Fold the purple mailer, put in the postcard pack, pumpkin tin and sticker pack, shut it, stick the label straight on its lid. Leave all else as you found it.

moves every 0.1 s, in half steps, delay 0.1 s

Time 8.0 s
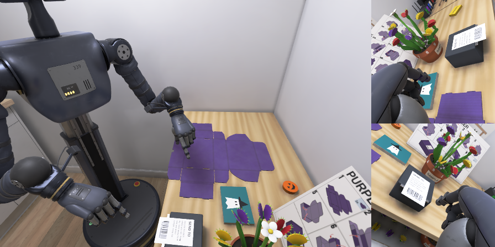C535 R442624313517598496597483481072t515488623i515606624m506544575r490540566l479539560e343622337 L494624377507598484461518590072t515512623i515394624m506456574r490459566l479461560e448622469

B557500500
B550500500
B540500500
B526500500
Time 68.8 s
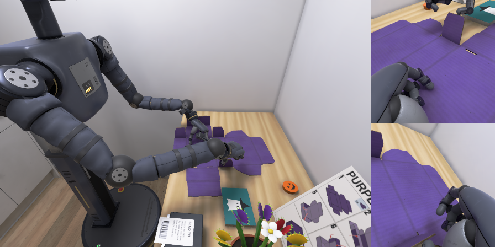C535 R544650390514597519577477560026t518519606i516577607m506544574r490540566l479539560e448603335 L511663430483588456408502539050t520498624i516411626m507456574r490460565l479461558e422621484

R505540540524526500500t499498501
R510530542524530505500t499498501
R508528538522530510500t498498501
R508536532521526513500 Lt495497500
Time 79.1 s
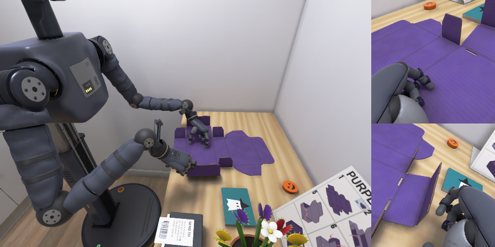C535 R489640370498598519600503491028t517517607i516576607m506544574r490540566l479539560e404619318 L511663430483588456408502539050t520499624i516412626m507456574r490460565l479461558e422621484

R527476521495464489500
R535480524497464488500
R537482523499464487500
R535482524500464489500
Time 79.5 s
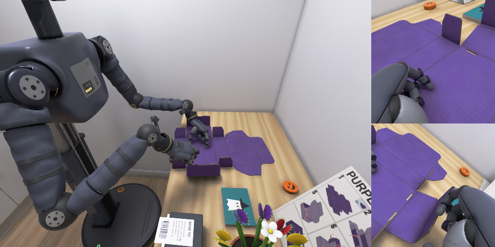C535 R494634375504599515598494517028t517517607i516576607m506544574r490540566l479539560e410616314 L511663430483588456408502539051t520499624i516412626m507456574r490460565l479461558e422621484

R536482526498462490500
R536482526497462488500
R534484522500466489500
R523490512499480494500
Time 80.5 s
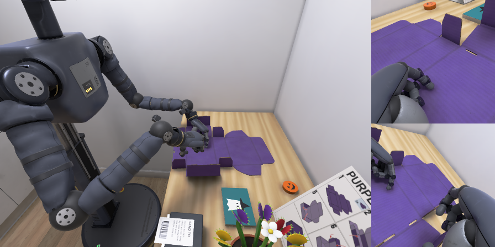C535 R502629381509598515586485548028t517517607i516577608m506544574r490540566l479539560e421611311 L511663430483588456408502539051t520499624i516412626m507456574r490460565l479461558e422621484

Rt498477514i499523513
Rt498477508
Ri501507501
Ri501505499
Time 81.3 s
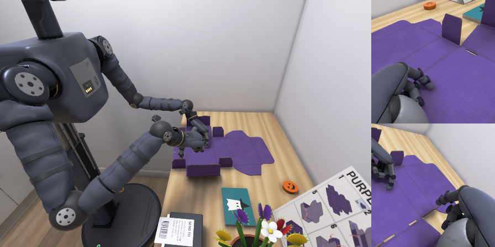C535 R502629381509598515586485548071t515488623i515606623m506544574r490540566l479539560e421611311 L511663430483588456408502539051t520499624i516412626m507456574r490460565l479461558e422621484

R504502500500498500500t500508502i499492502 L491528495
R499504503499490498500t500517502i499482502 L492508492
R492506506498482496500i500483501 L491486484e489506490
R485506507498478495500t500510500i500488500 L495476459
R483504506499478492500t500509499i500489500 L499474433t499500500i499499500m500500501r500500501l500500501
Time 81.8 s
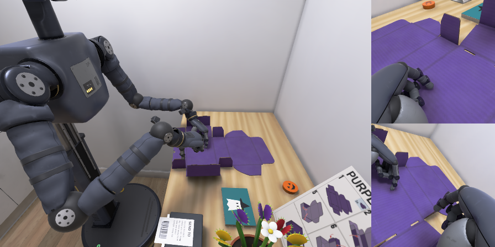C535 R501630382509598515583484554049t515502625i515590626m506544574r490540566l479539560e421610310 L510663428482588457408501539049t516497624i515410626m507456574r490460565l479461558e421622484

R482502508499476492500t500510499i500487500 L497488420i500499500e516500471
R482504508497476493500t500511500i500488500 L498506422e523494488
R486504508497478493500t500511500i500489500 L500522452e519492504
R484506509498478495500t500510500i500495500 L502530484e510496507
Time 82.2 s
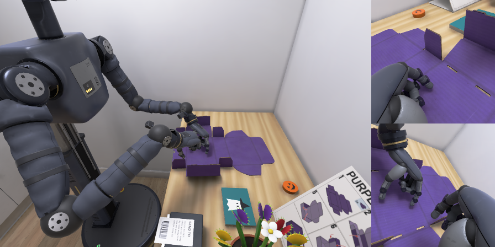C535 R498630383512598515571481568031t515514624i515575625m506544574r490540566l479539560e420608306 L510660413483588456408501539049t515497624i515409626m507456574r491460566l479461559e424622478

R482506508498476495500t500505500i500498500 L500530500e502500504
R482504508497476493500t501505499i501491498m500500499r500500499l500500499 L496532502
R485504507497478493500t500501500i500498500m499500500r500500501l501500500 L493532499
R487506506498478495500t500503499i500496499m499500500r500500501 L492532497t496497501
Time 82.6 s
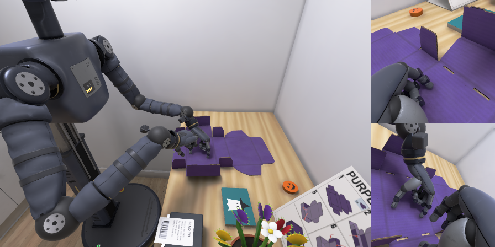C535 R494631386515598515557479579018t515523624i515569625m506543574r490540566l478539559e420606304 L511663411483588456408502539052t518499624i515409626m507456574r491460566l479461559e427621479

R488508508498476495500t501512497i501489497m500500498r500500498l500500498 Lt495497501
R488508508498476495500t500501500i500499500m500500501r500500499l500499500 Lt494496501i499500500
R487506506498478495500t500505500i500496500m500500499r500500498l500500499 Lt493495501
R487504506498478495500t499495502i499508502m500500502r500500501l500500501 Lt492495500
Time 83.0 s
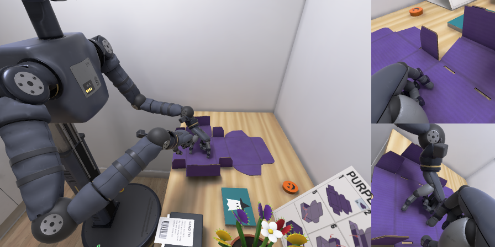C535 R490632387517597515542479588006t516531622i516560623m506543573r490540565l479539558e421604302 L511663411483588456408501539052t519500624i516410626m507456574r491460566l479461559e427621479

R487506506498476495500
R488506508498476495500l500500501 Lt491494500
R488508508498478495500 Lt490494500i499499500
R490510507498480495500 Lt490493500
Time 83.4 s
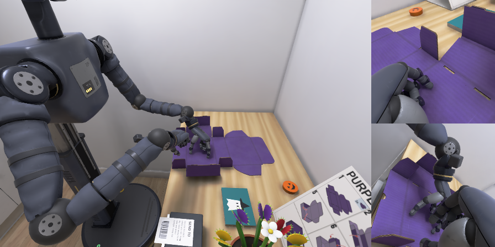C535 R487633389519597516525479594014t515526624i515567625m506543575r490540566l479539559e421602300 L511663411483588456408501539052t518499624i515410626m507456574r491460566l479461559e427621479

R495518502498486496500
R498528501499490498500 Lt489492500
R500538500
R503544501 Li500500499
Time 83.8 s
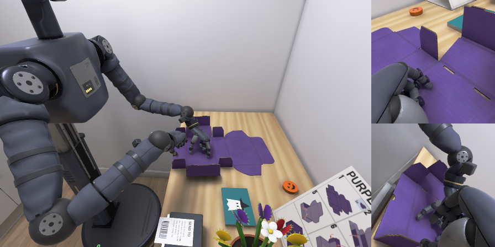C535 R485636390520596517514480597015t515526624i515568625m506543575r490540566l479539559e422602300 L511663411483588456408501539052t518499624i515409626m507456574r491460566l479461559e427621479

R504546500 Lt488491499
R504546498
R502544499 Lt488490499
R504542500 Lt487490500i500500501
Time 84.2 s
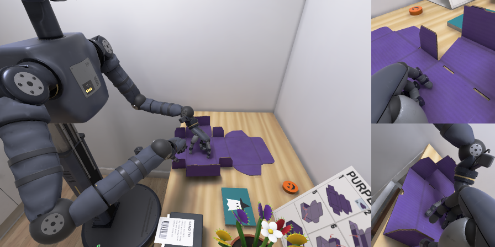C535 R484645390520596517513480597015t515526624i515568625m506543575r490540566l479539559e420605302 L511663411482588456408501538052t517499624i515409624m507456574r491460566l479461559e427621479

R504528500 Lt487490500
R504512498 Lt487490500
Lt487489499i501501500
Rt501502500i500498500
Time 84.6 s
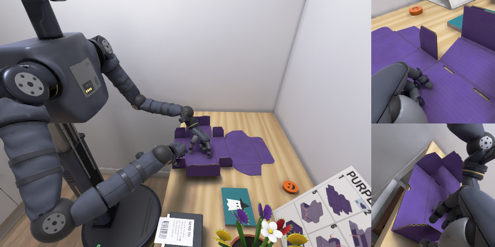C535 R484651390520596517513480597015t515526624i515568625m506543575r490540566l479539559e418606303 L511663411482588456408501538052t517499624i515409625m507456574r491460566l479461559e427621479

Rt501505499i501496499m500500499 Lt486488499
Rt500502500i500498500 Li500502501
Rt500504499i500497499 Lt486488500
Rt500500501i499500501
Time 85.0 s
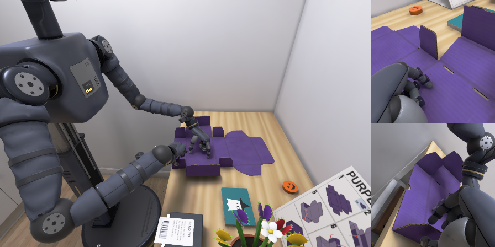C535 R484651390520596517513480597011t515529624i516565625m506543574r490540566l479539559e418606303 L511663411482588456408500538051t516499624i515408625m507456574r491460566l479461559e427621479

Rt500503499i500497499 Li500502500
Rt501512497i502488497m500500498r500500498l500500498 Lt487487500
Rt500502500i500498500m500500501r500500501l501500500
Rt501507498i501494498m500500499r500500499l501500499
Rt500496501i499504501m500500501r500500501l500500501 Lt488487499
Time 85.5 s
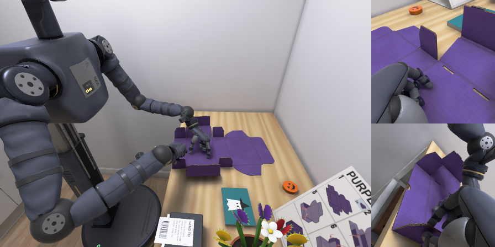C535 R484651390520596517513480597000t516537623i517557624m506543573r490540565l479539558e418606303 L511663411482588456408500538051t516498625i515409626m507456574r491460566l479461559e427621479

Rt499498501i499502501m500500501l500500501 Li500502500
Rt499499501i499501501m500500501
Rt499499501i499502501
Rt500504499i500496499 Lt489486499
Rt501512496i502489496m500500497r500500497l500500498
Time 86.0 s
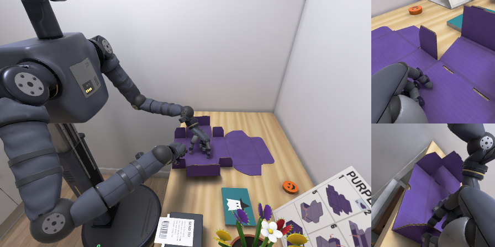C535 R484651390520596517513480597002t515535624i516560625m506543574r490540566l479539560e418606303 L511663411482588456408500538051t516498624i515409625m507456574r491460566l479461559e427621479

Rt500500501i500498500m500501500r500500501l501500500 Li500503500
Rt501505499i501496499m500500499r500500499l500500499
Rt502515494i503486494m500500498r500501498l500501498
Rt504526488i505476488m500500497r500500497l500500497 Li499503500
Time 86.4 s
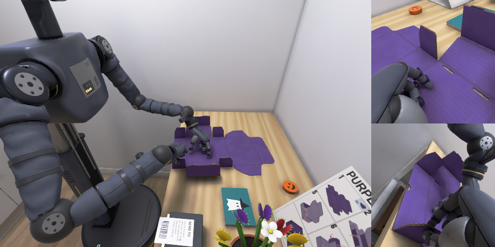C535 R484651390520596517513480597000t515539623i517555624m506544573r490540565l479539559e418606303 L511663411482588456408500539051t516498624i515409625m507456574r491460566l479461559e427621479

Rt503524488m500500497r500500497l501500497 Lt490486500
Rm500500497r500500497l501501498 Lt490485500
Rm500500497r500500497l501501498 Li499502501
Rt504523489m500500497r500500497l500500498
Rm500500497l500500498
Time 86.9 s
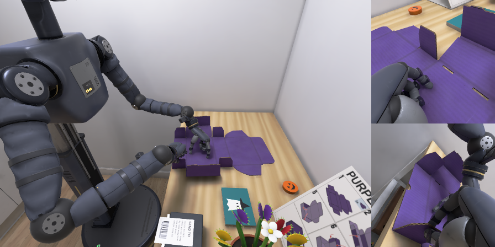C535 R484651390520596517513480597000t515542622i517553623m506544568r490540560l479540554e418606303 L511663411482588456408500539050t516498624i515410626m507456574r491460566l479461559e427621479

Rm500500497r500501497l500500498 Lt491485500
R508502499
R524494500499500498500m500501498l500501499
R542488501497502497500m500501498r499501499l500501499
R555490502496502495500
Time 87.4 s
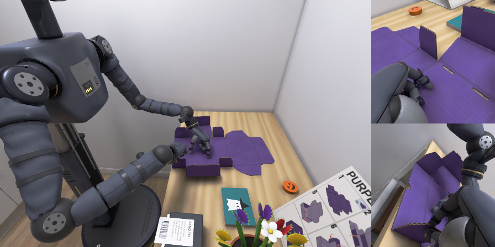C535 R486650390521596517513480597000t515542622i517553623m507544564r491541557l479540552e419606303 L510663411482588456408500539050t516498625i515410626m507456574r491460566l479461559e427621479

R561498499496502495500 Li500501499
R564508500494502496500r500502499l500501499 Lt492486499
R562518501494502496500
R558528503496502495500
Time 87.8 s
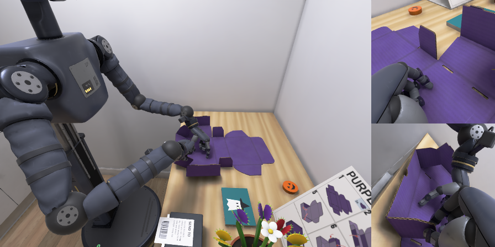C535 R496648390523596514514483598000t516542622i517553623m507545563r490542556l478541551e426605307 L510663411482588456408500539049t516497625i515410625m507456574r491460566l479461559e427621479

R551534501496502495500
R540536502496500495500
R531536501496500495500 Lt492487500
R524536500497502497500
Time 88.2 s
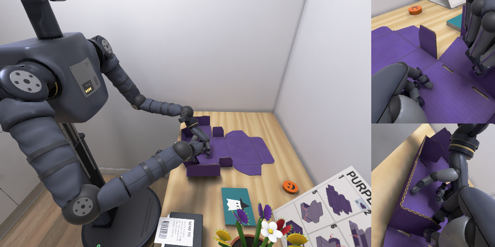C535 R505653391527596511514485598000t515542622i517553623m507545563r490543556l478542551e431606313 L510663411482588456408500539049t517497624i515410625m507456574r491460566l479461559e427621479

R522536499
R514530498 Li499500501
hold
Lt492487501
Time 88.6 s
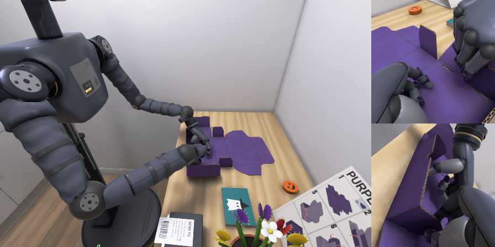C535 R509657392528596509514486598000t515542622i517553623m507545563r490543556l478542551e433607316 L510663411482588456408500539049t517497624i515410625m507456574r491460566l479461559e427621479

R504512498
R497500497 Li499499500
R488484497502500504500t505521491i504480490 Lt493488500
R481478496t504517493i503484492
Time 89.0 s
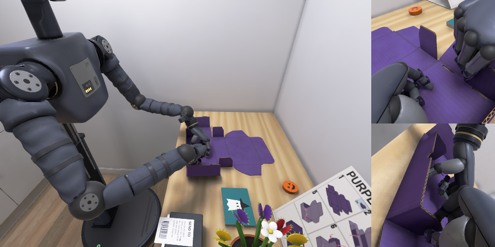C535 R508657392528595509514486598000t514542622i517553623m507545563r490543556l478542551e432607315 L511663411482588456408501539049t517497625i515411626m507456574r491460566l479461559e427621479

R480482494502498504500t503512495i502488495
R482490495502498504500t501505498i500495498 Li499497499
R487494495502500504500t499499500i498500500
R489496496502500504500t500498500i500501500
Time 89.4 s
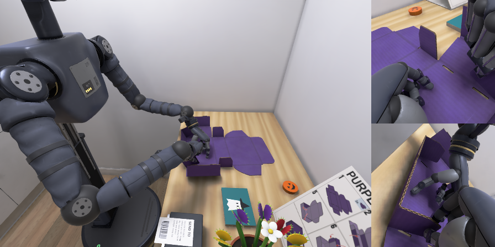C535 R503652391527596511514485598000t515541622i517554624m507545563r490543556l478542551e430606311 L510663411482588456408501539049t517497625i515411626m507456574r491460566l479461559e427621479

R492496497t500500499i500500499 Lt494488499i499497499
R493498499t500499500i500501500
R497496497503500501500t500497500i499503500
R503470497t500489501i498510501m500499505r500498504l500498504 Lt494488500
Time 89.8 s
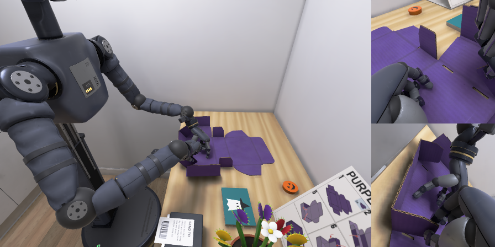C535 R500650391525596511514485598000t514539622i517556623m507545563r490543556l478542551e429606310 L510663411482588456408500539049t517497624i515410625m507456574r491460566l479461559e427621479

R510440498t501491501i499508501m500499504l500499503 Li499497500
R533432501t500491501i499507501m500498505r500498507l501498506
R558446498501498497500t501496501m500500506r500500504l500500503
R585464499502498495500t500497501i499502501r500500504l500500503 Lt494489501
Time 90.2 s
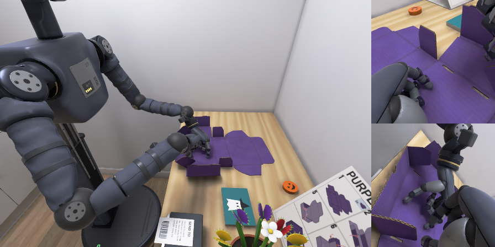C535 R502639390526596512514484598010t515529623i515564625m507543567r490541560l478540554e431603308 L510663411482588456408501539049t517497624i515409625m507456574r491460566l479461559e427621479

R602482498503500492500t500497501i500503501m500501504l500500502
R610502497504500494500i500502500r500500502
R609518495504498494500t500498500i500502500m499500502
R609530493504498494500i500502500r500499501l501500501 Li499499500
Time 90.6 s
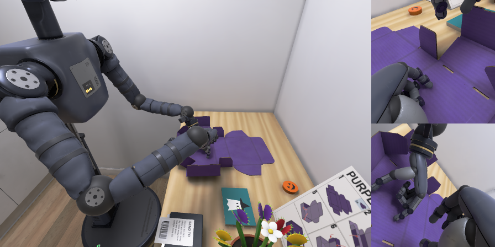C535 R521634390530594514512481597016t515525625i515568626m507544573r490541564l478540558e443599316 L511663411482588456408501539050t518497624i515409625m507456574r491460566l479461559e427621479

R605536495504500494500m500500501r500499501
R569528498503500497500l500499501
R528514499l500499501
hold
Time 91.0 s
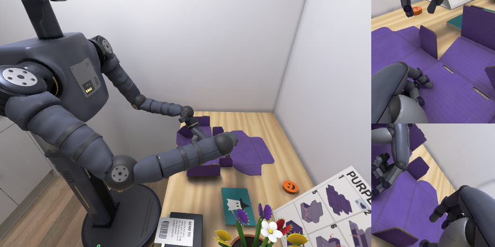C535 R541640390533593518510478597018t515524624i515570626m506544574r490540566l479540559e453596329 L511663411482588456408501539050t518498625i515409625m507456574r491460566l479461559e427621479

R503504497
hold
Li499499500
R506506499
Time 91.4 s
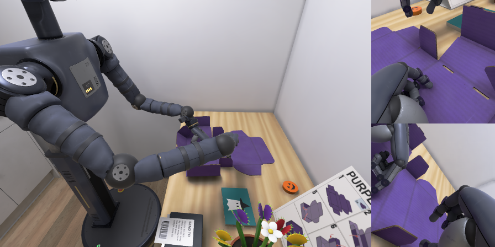C535 R541640390533593517510478597018t515524624i515570626m506544574r490540566l479539560e453596329 L511663411482588456408501539050t518498625i515409625m507456574r491460566l479461559e427621479

R505506498
Li499500500
hold
Lt493488500
hold
R504516500i500499500
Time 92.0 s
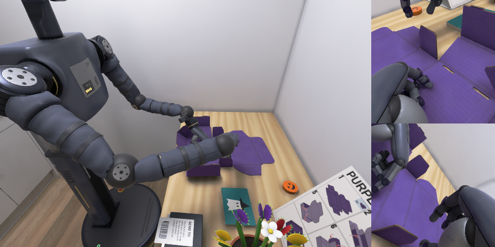C535 R541640390533593517510478597018t515524624i515570626m506544574r490540566l479539560e453596329 L511663411482588456408501539050t518498625i515409626m507456574r491460566l479461559e427621479

R504538500
R504556500t501502500i500497500
R506562499t501507499i501493499m500500498r500500498l500500498 Li499500499
R506550499t500502500i500497500m499500500r500500501l501500500
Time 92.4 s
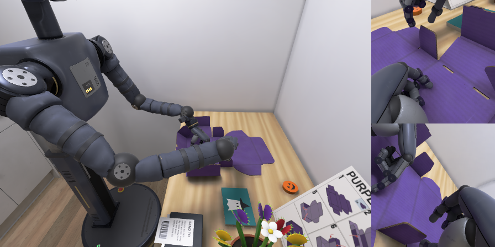C535 R541646390533593517510478597017t515525624i515569626m506544574r490540566l479539560e453597332 L511663411482588456408501539050t518497625i515409626m507456574r491460566l479461559e427621479

R504528498t500499500i500501500m500500501r500500501
R504510498i499503500m500500501l500500501
Li499501500
Rt500501500i500498500 Lt492488500
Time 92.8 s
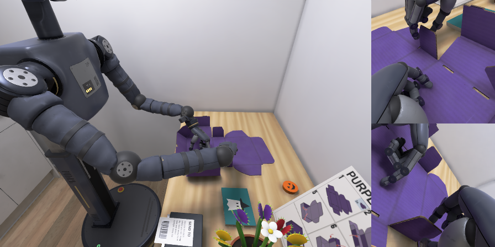C535 R541652390533593517510478597014t515526624i515567625m506544574r490540566l479539560e453598335 L511663411482588456408500539050t518498624i515408625m507456574r491460566l479461559e427621479

Rt501508498i501492498m500500499r500500498l500500499 Li499501501
Rt500502500i500498500m499500500r500500499l501500500
Rt501508498i501493498m500500498r500500498l501500499 Li499501501
Rt499498501i499501501m500500501r500500501l500500501
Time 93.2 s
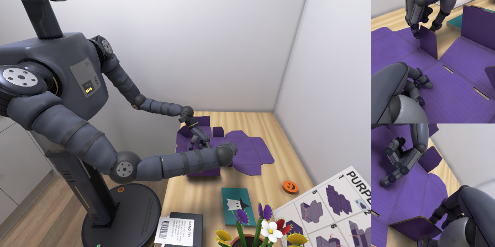C535 R541652390533593517510478597008t516530623i516563625m506544574r490540565l479539559e453598335 L511663411482588456408501539050t517498624i515409626m507456574r491460566l479461559e427621479

Rt500505499i500495499m500500499r500500499l500500499 Li499501500
Rt499496501i499504501m500500501r500500501l500500501
Rt500505499i500495499m500500499r500500499l500500499
Rt500499501i500502501m500500501r500500501l500500501 Li500501500
Rt500503500i500497500l500501500 Lt492487500
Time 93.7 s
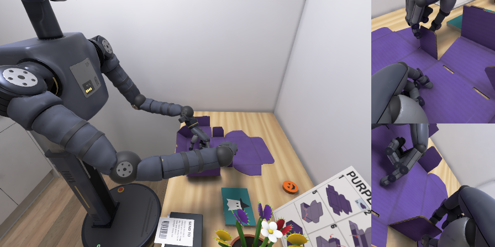C535 R541652390533593517510478597004t515533623i516560624m506544573r490540565l479539559e453598335 L511663411482588456408501539050t517498624i515409626m507456574r491460566l479461559e427621479

Rt500498501i500501501l500500501
Rt500503499i500497499 Li500502500
Rt501512497i502489496m500500497r500501498l500500498
Rt500500501i500499500m500500501r499500500l501500500
Rt500504499i500496499m500500499r500500499l501500499
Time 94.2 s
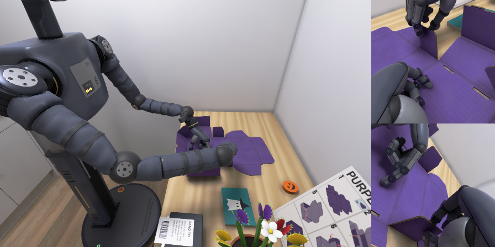C535 R541652390533593517510478597000t516539622i517554623m506544573r490541565l478539559e453598335 L511663411482588456408501539050t518498624i515409625m507456574r491460566l479461559e427621479

Rt501508497i501492497m500500497r500500497l501500497 Li499502500
Rt502517493i503484493m500500497r500500497l501500497
Rt502517493i503483493m500500497r500500497
Rt503520491i504481491m500500497r500500497l500500498
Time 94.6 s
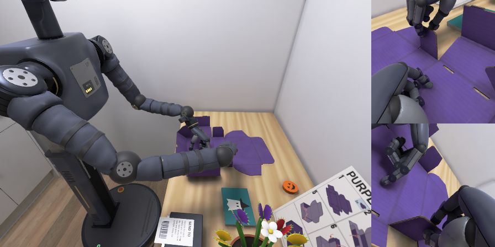C535 R541652390533593517510478597000t516540622i517553623m506544571r490540562l479539556e453598335 L511663411482588456408501539050t517498624i515409625m507456574r491460566l479461559e427621479

Rt503522490i504479489m500500497l500500498
R502504499500500500500t503523489i503478488m500500497r500500497l500500498
R488494499498502496500t503524489m500500497r500501497l500501498
R469484499498502495500i505477488m500500497l500501498
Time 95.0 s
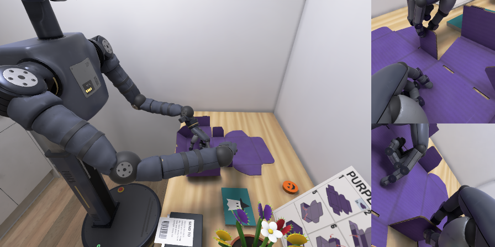C535 R541652390534593517510478597000t515540622i517552623m506544567r490540559l479539554e453598335 L511663411482588456408501539050t518498624i515409625m507456574r491460566l479461559e427621479

R456484500497502493500t504524489m500500497e459518442
R450490500497502493500m500501498r500501499l500501499
R446496502497502493500t505524489i505475487m500501498l500501499 Lt491486499
R446504502497500493500
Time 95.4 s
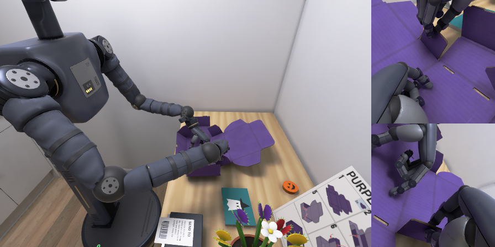C535 R532649390540591514511480597000t514541622i517553624m506544564r490541557l478541552e445602324 L511663411482588456408501539051t517498624i515410625m507456574r491460566l479461559e427621479

R447514504495500494500r499501499l500501499
R450522505495502494500 Lt491485500
R458526503498502495500
R466528502498500496500
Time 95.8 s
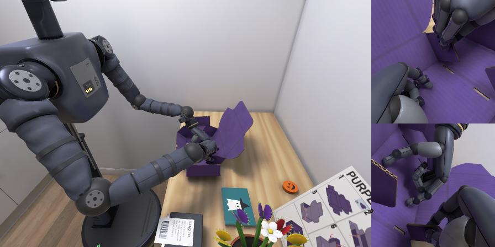C535 R522651390546588510511483598000t513542622i517553624m506545563r490542556l478542551e436606317 L511663411482588456408501539051t517498624i515409625m507456574r491460566l479461559e427621479

R472530501497500497500 Lt491485500
R475532502497500497500t508523489i505474486r500501499 L495530498t491487501i500500501
R483524501 L495510498i500499501
R494514501501500502500 L493488499500500496500t494486500i500504500
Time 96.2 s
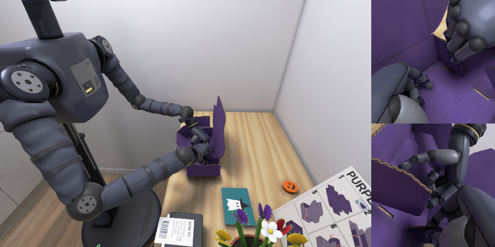C535 R516656391550586509511484598000t512542622i517553624m506545563r490543556l478542551e430609316 L511663411482588456408501539050t517498625i515409626m507456574r491460566l479461559e427621479

L495460513497502484500t498488500i500509500
R497506499 L491436535494508468500t502493499i500509499
Rt509523489 L489426549494510461500t503492500i500510500
L490428551494512461500t502492500i500511500
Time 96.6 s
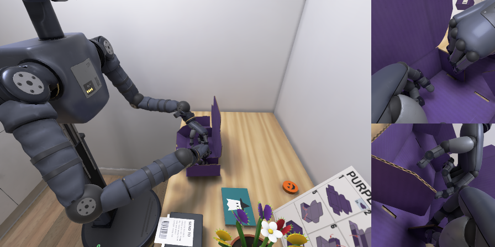C535 R516656391550586509511483598000t513542622i517553624m506545563r490543556l478542551e429609315 L509654415494589455410515542032t514484624i515418625m507456574r491460566l479461559e423622484

L494440546499514463500t501500500i500504500
L497454543503516468500t502486497i502516497m500500498r500500498l500500499
L503472536512520473500t500500499i500503500m499500500r499500500l500500501
L508488533518524477500t500490498i501512498m500500499r500500499l500500499
